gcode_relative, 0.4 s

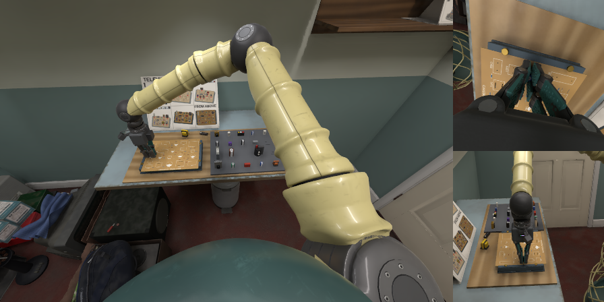R 764 73 58, -1 0 -100, 92 -39 -1, 5. Camera 124 -34 627, 63 -29 -72, -42 -91 0

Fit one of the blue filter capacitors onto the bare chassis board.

G91 G1 X0.0 Y-0.2 Z0.0 A0.0 B0.0 C0.0 S16.7
